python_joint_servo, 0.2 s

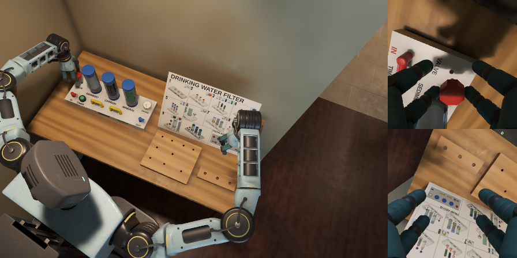R joints 115 53 -104 83 -76 98 80, 522 -312 310, 0 0 -100, -64 77 0, 60, tips 19 -38 131, 19 38 131, -19 38 131, -19 -38 131. L joints 94 64 -114 62 -78 73 30, 506 522 103, 0 0 -100, 83 56 0, 44, tips 18 30 131, 19 -30 131, -19 -22 131, -19 22 131. Torso joints 681. Base. Camera 66 -329 1322, 39 16 -91, 53 -85 8
right.servo_j([2.003, 0.920, -1.808, 1.452, -1.332, 1.707, 1.395])
right.gripper.move(0.060)
right.move_thumb(0.019, -0.038, 0.131)
right.move_index(0.019, 0.038, 0.131)
right.move_middle(-0.019, 0.038, 0.131)
right.move_ring(-0.019, -0.038, 0.131)
left.servo_j([1.638, 1.118, -1.983, 1.075, -1.370, 1.276, 0.519])
left.gripper.move(0.044)
left.move_thumb(0.018, 0.030, 0.131)
left.move_index(0.019, -0.030, 0.131)
left.move_middle(-0.019, -0.022, 0.131)
left.move_ring(-0.019, 0.022, 0.131)
torso.move(0.681)
base.move(0.000, 0.000, 0.000)

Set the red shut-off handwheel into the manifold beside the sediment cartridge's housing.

right.servo_j([2.001, 0.921, -1.809, 1.454, -1.333, 1.704, 1.396])
right.move_ring(-0.019, -0.039, 0.131)
left.servo_j([1.594, 1.094, -2.001, 1.055, -1.353, 1.219, 0.519])
left.move_middle(-0.019, -0.005, 0.125)
left.move_ring(-0.019, 0.005, 0.125)
torso.move(0.683)
